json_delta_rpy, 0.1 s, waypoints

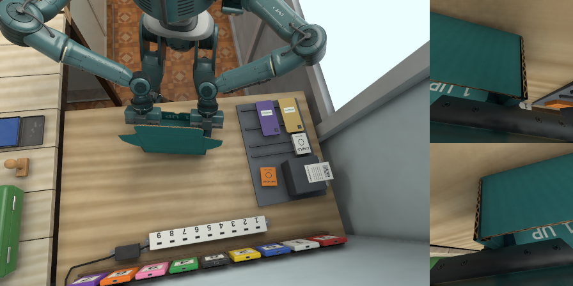R 503 -37 29, 58 4 -81, -7 100 0, 9. L 488 173 29, 59 4 -81, -7 100 0, 9. Base. Camera 761 161 836, -32 6 -95, -9 99 9

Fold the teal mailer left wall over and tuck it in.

{"right": {"position": {"x": -0.9, "y": 0.2, "z": -0.4}, "rotation": {"roll": 0.3, "pitch": -0.1, "yaw": -0.1}, "grip": 0.00}, "left": {"position": {"x": 0.4, "y": -0.5, "z": -0.3}, "rotation": {"roll": 0.0, "pitch": 0.0, "yaw": -0.1}, "grip": 0.00}, "base": {"forward": 2.7, "left": 1.1, "turn_left": -1.9}}
